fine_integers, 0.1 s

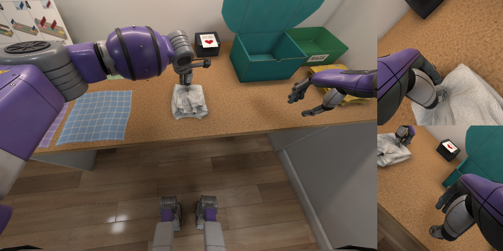R 387 -317 154, 0 0 -100, 94 33 1, 34, tips 15 23 124, 21 71 125, 4 72 125, -13 72 122. L 585 6 19, -21 1 -98, -98 6 21, 1, tips 16 -42 122, 21 -58 125, 4 -59 125, -13 -55 122. Base. Head 0 62. Camera 170 0 443, 47 0 -88, 0 -100 0
38731,-31700,15383,18153,25626,88,3352,1462,2292,12416,2117,7135,12533,416,7154,12517,-1296,7168,12154,58457,602,1905,20491,-21791,-2264,147,1646,-4165,12189,2147,-5770,12466,438,-5855,12456,-1283,-5475,12171,0,0,0,3,10832

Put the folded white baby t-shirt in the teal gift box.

38733,-31702,15381,18153,25626,88,3374,1474,2269,12418,2114,7141,12531,419,7161,12513,-1294,7174,12151,58395,550,2173,20492,-21785,-2263,0,1622,-4988,11855,2086,-5000,12174,453,-5476,12280,-1276,-5408,12152,-18,0,0,9,10827
